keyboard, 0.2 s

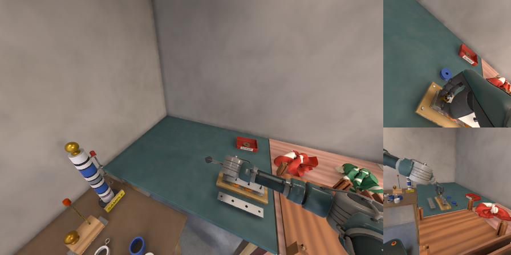R 187 609 427, 0 100 0, 41 0 91, 9, tips 15 33 124, 24 55 125, 6 58 125, -10 42 56, -22 42 51. Base. Camera 1453, 0 57 82, 100 0 0

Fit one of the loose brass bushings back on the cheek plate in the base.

> z2 thumb 0 -3 1 index 1 4 1 middle 0 4 1
